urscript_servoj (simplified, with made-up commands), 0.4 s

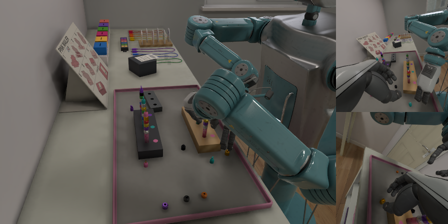R joints 106 0 -103 113 51 -64 76, 375 139 54, 0 0 -100, 64 77 0, 26, tips 15 26 124, 24 67 125, 6 68 125. L joints 69 42 -28 94 103 -98 -3, 480 190 184, -43 -25 -86, -50 86 0, 28, tips 15 -26 125, 24 -68 126, 6 -68 125. Torso joints 205. Base. Camera 686 693 547, -17 -83 -54, -98 18 3
right: servoj([1.8490, -0.0034, -1.7919, 1.9768, 0.8908, -1.1103, 1.3320])
right: rq_move(186)
right: set_thumb([0.015, 0.026, 0.124])
right: set_index([0.024, 0.067, 0.125])
right: set_middle([0.006, 0.068, 0.125])
left: servoj([1.2046, 0.7252, -0.4964, 1.6452, 1.8061, -1.7120, -0.0541])
left: rq_move(181)
left: set_thumb([0.015, -0.026, 0.125])
left: set_index([0.024, -0.068, 0.126])
left: set_middle([0.006, -0.068, 0.125])
set_torso([0.205])
set_base([0.000, 0.000, 0.0000])

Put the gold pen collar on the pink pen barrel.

right: servoj([1.8084, -0.0156, -1.8490, 1.9569, 0.8210, -1.0830, 1.3618])
right: rq_move(184)
right: set_index([0.024, 0.068, 0.125])
left: servoj([1.1540, 0.6774, -0.5254, 1.6601, 1.7799, -1.6582, -0.0287])
left: rq_move(182)
left: set_index([0.023, -0.068, 0.126])
